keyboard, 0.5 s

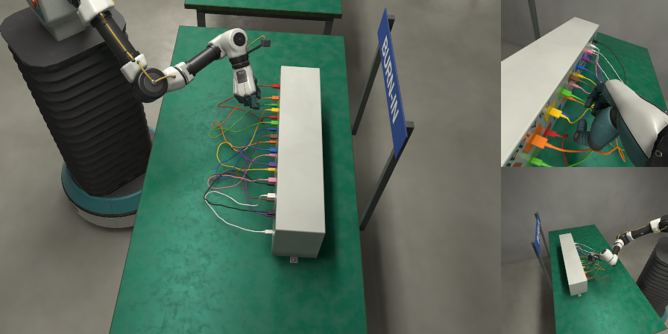R 65 1192 1102, 41 91 -3, -6 0 -100, 12, tips 17 28 106, 18 66 107, 6 43 74, -10 40 66, -21 39 59. Base. Camera 1344, 3 82 57, 100 -3 0

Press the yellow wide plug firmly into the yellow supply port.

> a20 r15 w1 x1 thumb 0 0 1 index -1 0 0 middle 0 1 2 little 0 0 1
